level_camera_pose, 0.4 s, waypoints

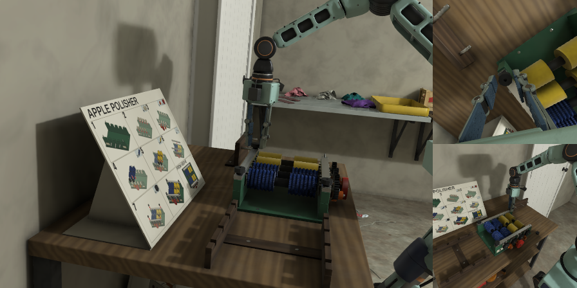R 143 284 1271, -1 100 0, 84 1 -55, 36. Base. Camera 400, 2 23 97, 100 -7 0
R536571568499600500584501445036 B500500500

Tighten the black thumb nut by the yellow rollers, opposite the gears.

R536571568499600500594501534036
